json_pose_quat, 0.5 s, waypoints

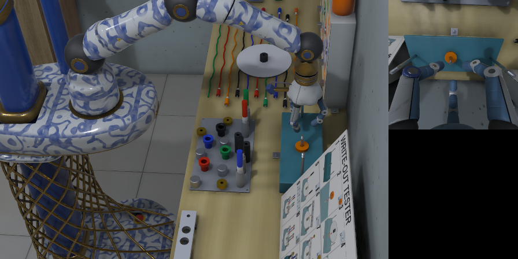R 650 -60 133, -1 0 -100, 51 86 -1, 43, tips 0 -29 146, 25 14 146, -27 15 147. Base. Camera 544 -1331 1302, -11 72 -68, 99 8 -7
{"arm": {"position": [0.650, -0.060, 0.133], "rotation": [0.005, -0.264, -0.965, 0.004], "gripper": 0.043, "thumb": [0.000, -0.029, 0.146], "index": [0.025, 0.014, 0.146], "middle": [-0.027, 0.015, 0.147]}, "base": [0.000, 0.000, 0.000]}

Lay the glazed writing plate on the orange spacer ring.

{"arm": {"position": [0.631, 0.049, 0.163], "rotation": [0.009, -0.262, -0.965, 0.001], "gripper": 0.042, "thumb": [0.000, -0.028, 0.146], "index": [0.024, 0.014, 0.146], "middle": [-0.026, 0.015, 0.146]}, "base": [0.000, 0.001, 0.000]}
